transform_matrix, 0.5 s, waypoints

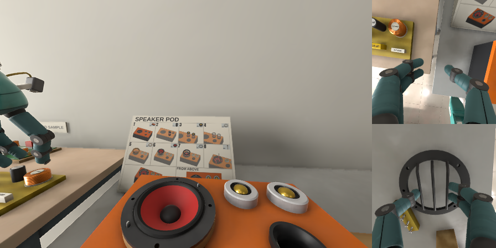R 366 -652 66, 5 -2 -100, -97 22 -5, 52, tips 0 -35 145, 12 34 147, -12 34 147. L 389 326 200, 29 6 -95, 8 -100 -4, 40, tips 0 29 146, 12 -28 147, -12 -28 147. Base. Camera 200 9 292, 98 9 -15, 10 -100 0
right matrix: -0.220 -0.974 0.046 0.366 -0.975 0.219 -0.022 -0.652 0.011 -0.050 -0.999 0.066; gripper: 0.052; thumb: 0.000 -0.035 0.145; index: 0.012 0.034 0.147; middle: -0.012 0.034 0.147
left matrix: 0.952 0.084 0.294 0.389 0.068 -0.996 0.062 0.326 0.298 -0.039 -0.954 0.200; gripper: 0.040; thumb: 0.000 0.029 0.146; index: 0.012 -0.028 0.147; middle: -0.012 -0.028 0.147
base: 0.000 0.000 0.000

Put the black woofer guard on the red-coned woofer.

right matrix: 0.094 -0.987 0.128 0.402 -0.993 -0.103 -0.064 -0.598 0.076 -0.121 -0.990 0.129; gripper: 0.037; thumb: 0.000 -0.026 0.144; index: 0.012 0.026 0.146; middle: -0.012 0.027 0.146
left matrix: 0.952 0.084 0.294 0.389 0.068 -0.996 0.062 0.326 0.298 -0.039 -0.954 0.199; thumb: 0.000 0.028 0.145
